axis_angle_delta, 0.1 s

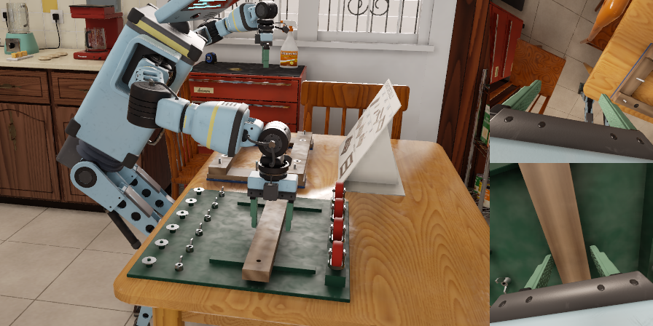R 407 -674 795, 0 0 -100, 98 -20 0, 70. L 449 377 1019, 1 0 -100, 0 -100 0, 110. Base. Camera 311 -1791 1338, 3 94 -33, 100 -2 2

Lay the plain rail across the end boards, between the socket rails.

right position: 0.0 0.0 -0.4; rotation: -0.67 -0.73 -0.12 0.1
left position: 0.0 0.0 0.0
base: 0.0 0.0 0.0
